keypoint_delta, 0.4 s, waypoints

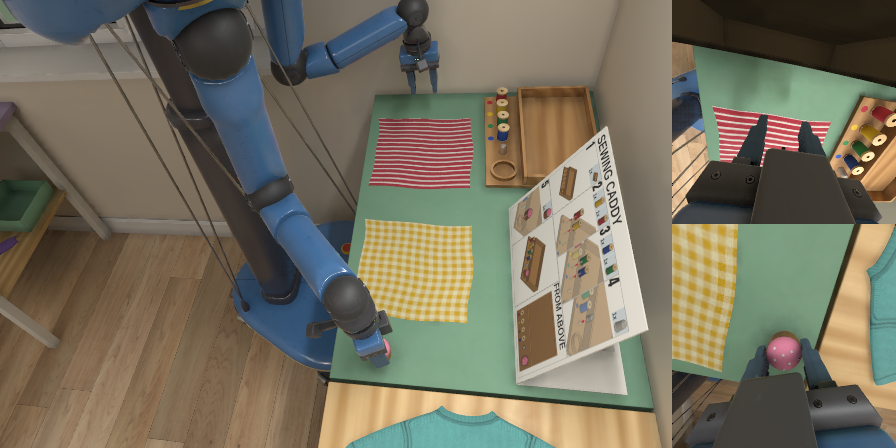R -67 984 432, 14 99 3, 24 0 -97, 47. L 96 935 1142, 10 99 -2, 98 -10 -15, 45. Base. Camera 1026, -12 79 60, 99 15 0

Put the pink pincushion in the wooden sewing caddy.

R534446550511501491493501500 L500500500 B500500500
